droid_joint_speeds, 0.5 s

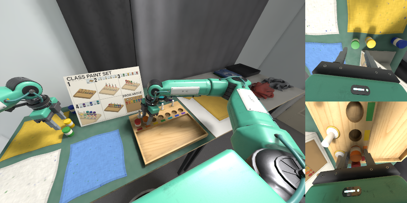R joints 83 49 -88 118 -87 76 147, 495 -145 55, -4 27 -96, -98 -18 -1, 47. L joints 96 50 -94 99 -86 89 129, 604 274 111, 1 -1 -100, 99 -17 1, 56. Torso joints 572. Base. Camera 133 -33 531, 69 -29 -66, -39 -92 0

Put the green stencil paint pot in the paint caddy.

[0.18, 0.06, 0.10, -0.01, 0.22, 0.16, -0.04, 0.57, 0.00, 0.00, 0.00, 0.00, 0.00, 0.00, 0.00, 0.49, 0.003, 0.000, 0.000, 0.000]
